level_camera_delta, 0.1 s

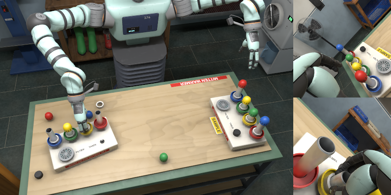R -250 856 530, 0 100 -1, 12 -1 -99, 19, tips 13 23 104, 20 54 104, 5 55 104. L 406 694 750, 0 100 0, -20 0 98, 81, tips 13 10 103, 18 -89 104, 3 -90 105. Base. Camera 1806, 0 79 62, 100 0 0

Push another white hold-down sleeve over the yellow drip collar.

R499506501501500500498t500501500i500501501m500499500 L499500499500500500500 B500500500
